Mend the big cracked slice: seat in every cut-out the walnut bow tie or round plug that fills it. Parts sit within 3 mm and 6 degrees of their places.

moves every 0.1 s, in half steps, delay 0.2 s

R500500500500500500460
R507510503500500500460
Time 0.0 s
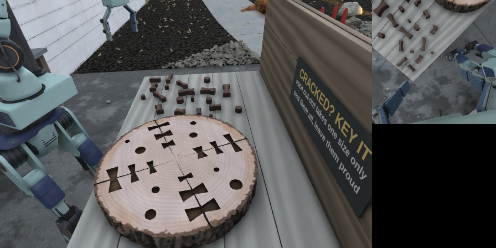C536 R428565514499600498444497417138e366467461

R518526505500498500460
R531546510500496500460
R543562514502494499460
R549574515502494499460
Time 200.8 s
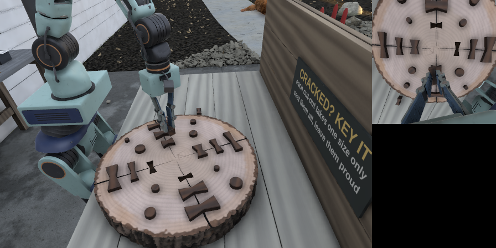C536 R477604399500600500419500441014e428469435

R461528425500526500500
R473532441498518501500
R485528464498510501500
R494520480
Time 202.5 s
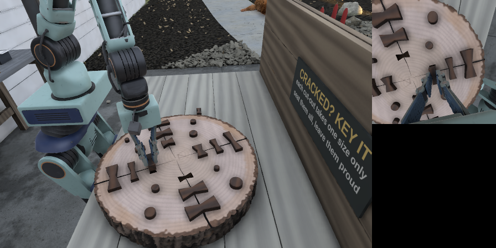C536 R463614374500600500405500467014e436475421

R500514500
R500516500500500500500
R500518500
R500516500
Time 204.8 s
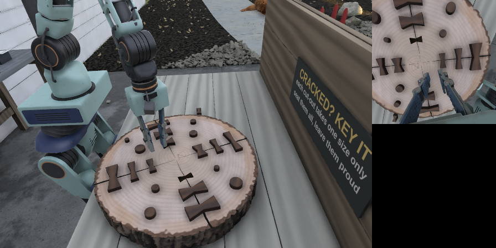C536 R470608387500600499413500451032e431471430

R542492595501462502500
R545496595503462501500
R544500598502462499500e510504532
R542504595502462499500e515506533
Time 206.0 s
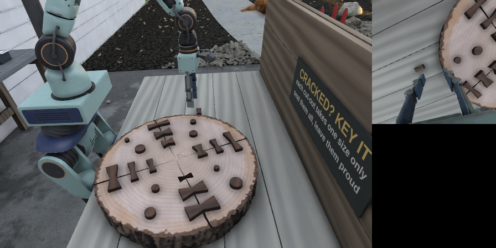C536 R498611450500600499481499402056e440476452

R511546524501490497500
R504534509
R501520504
R501510502
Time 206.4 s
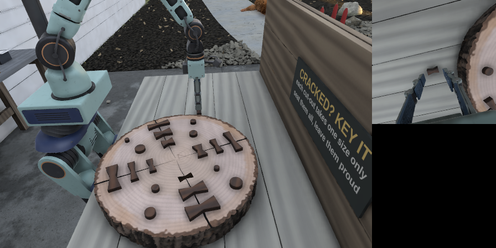C536 R504623461501600499497499400056e449484458

hold
hold
hold
R499514498
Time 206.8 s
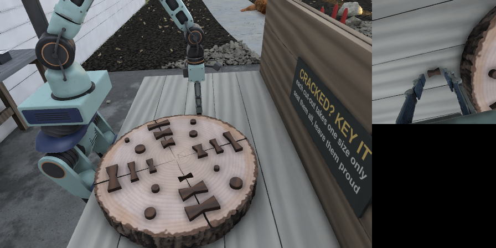C536 R504626462501600499497499400056e451486458

R500528500503500501500
R500528500
R502518499
R500508500
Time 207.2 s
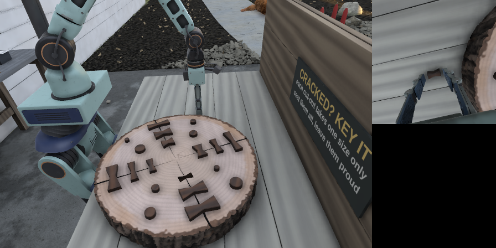C536 R504630462501600500497500400056e453487458

R500504500
R500502500500500500460
R500502500500500500460
R500500500500500500460
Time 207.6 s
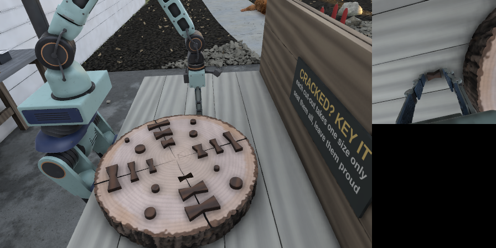C536 R504632462501600500497500400056e454489457

R500500500500500500460
R500500500500500500490
R500500500500500500490
R500500500500500500490
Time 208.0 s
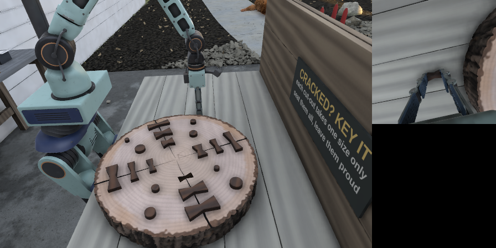C536 R504632462501600500497500400039e454489457

hold
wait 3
R498480497
R497458492500502500500
R497438478500508500500
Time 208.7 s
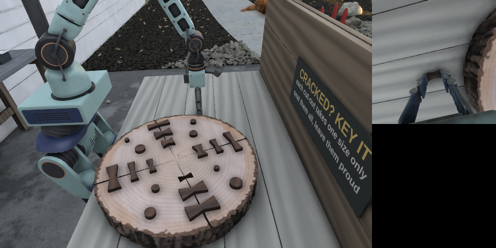C536 R504631462501600500497500400038e454489457

R494428463498514501500
R490426442499522503500
R489432426501528502500
R487444412500532500500
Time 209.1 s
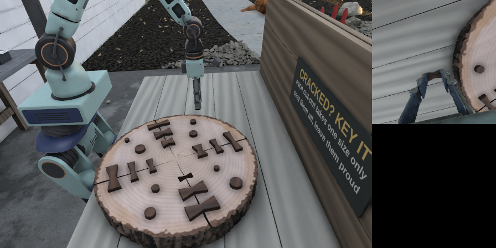C536 R503617455501600500489500401038e447481454

R484456405498534501500
R484466405498534501500
R485474402498534501500
R484480400500536500500
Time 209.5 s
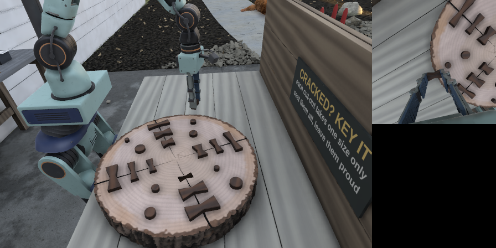C536 R499606436501600500465501406038e438474447

R485484399500538500500
R486488396498536501500
R486494396498536501500
R485500399500536500500
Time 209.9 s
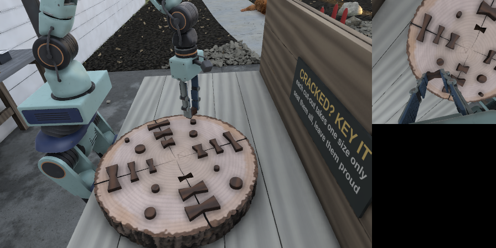C536 R496601414501600500441501419038e435472440

R485504395500536500500
R485510395498536501500
R486514396497536499500e532524469
R486522401499532498500
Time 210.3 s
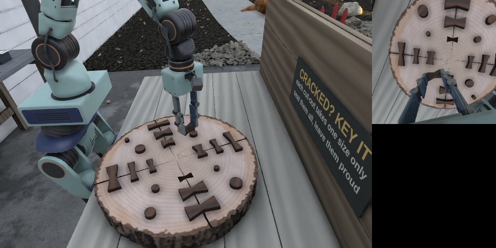C536 R492601391501600500421501439038e438474432

R489530404499530498500
R491536419498524501500
R494536441498516501500
R497528466497508499500
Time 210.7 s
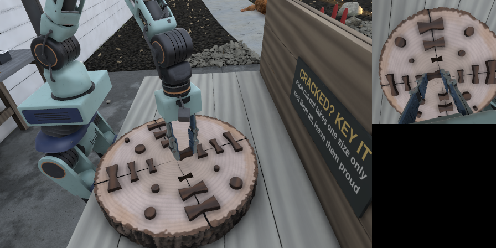C536 R489607369501600500409501460038e445480424

R499520484
R500512493
hold
hold
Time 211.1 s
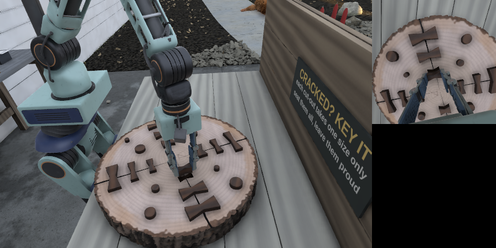C536 R488613362500600499407500465038e450486418

R500500500
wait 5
R501506497502502499500
R502512496
R502514496
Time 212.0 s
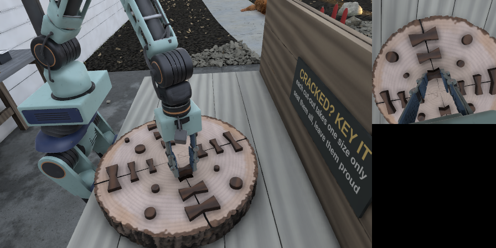C536 R489613362501600499407500464038e450486418

R502512499
R500512500
R500516500
R500518500
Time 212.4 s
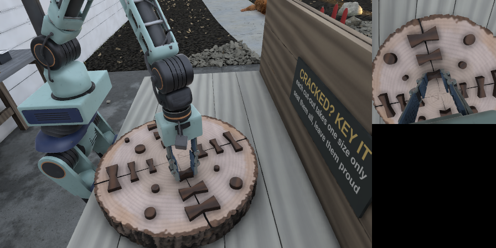C536 R489616361501600500406501465038e451488416

R500518500
R500508500
R498504501
hold
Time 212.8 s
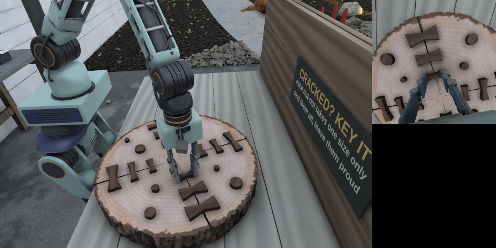C536 R489618361501600500406500465038e453489415

hold
R500504500500500500511
hold
hold
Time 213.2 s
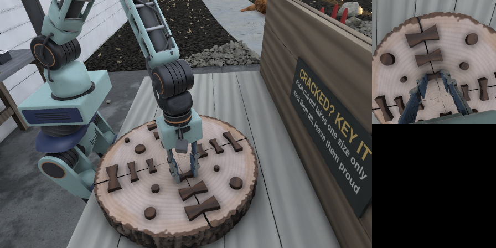C536 R489618361501600499406501465038e452489415

R498502501
hold
hold
R492486506
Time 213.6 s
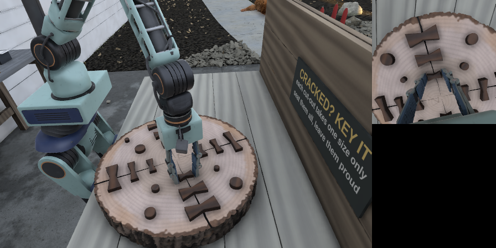C536 R489618361501600499406501465049e452489415

R482466512
R475440520
R469426526500500500530
R463418527
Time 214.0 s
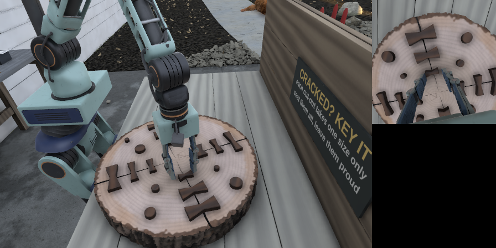C536 R486613363501600499406501465050e450486417

R461414528
R461412531
R461412531
R465420526
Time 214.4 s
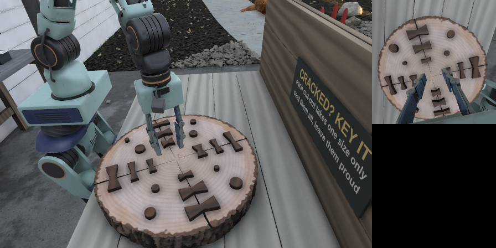C536 R478595369502600499406501465050e436474425

R468434521
R477452516
R486470512
R494486506
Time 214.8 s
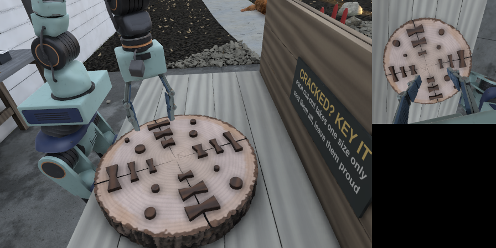C536 R472580375502600499406501465080e419466431

R498496501
hold
hold
hold
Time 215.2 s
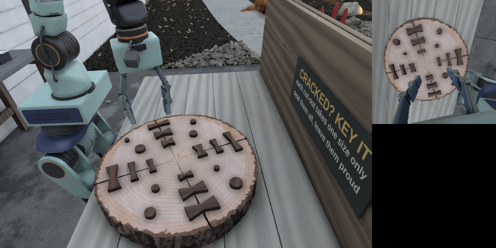C536 R470576376501600499406501465080e415465432

hold
hold
hold
hold
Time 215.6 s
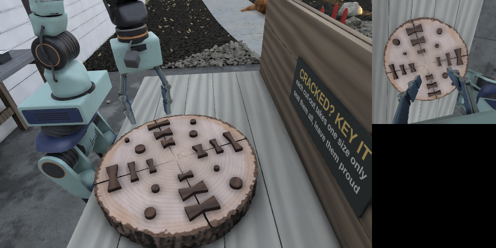C536 R470576376501600500406501465080e415465432

hold
hold
hold
hold
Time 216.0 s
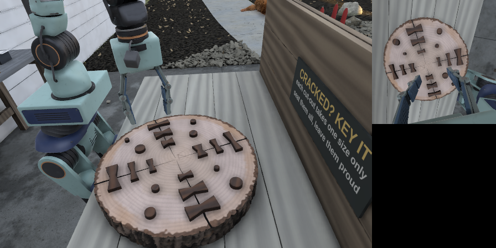C536 R470576376501600500406501465080e415465432

done
